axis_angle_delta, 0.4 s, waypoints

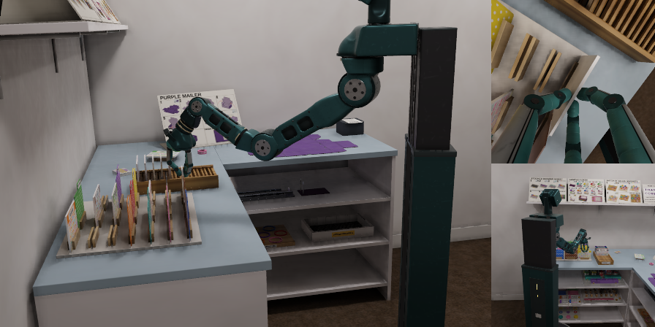R 671 -138 115, 6 -17 -98, -94 -34 0, 9, tips 0 -12 154, 12 7 153, -11 6 154. Base. Camera 118 1544 603, 19 -95 -26, -98 -18 -4

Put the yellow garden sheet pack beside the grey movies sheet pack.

position: 0.0 0.0 -0.1; rotation: 0.13 0.97 -0.23 0.1; gripper: 0.0; thumb: 0.0 0.6 -0.4; index: -1.1 -0.7 -0.5; middle: 0.7 -0.5 -0.6
base: 0.0 0.0 0.0
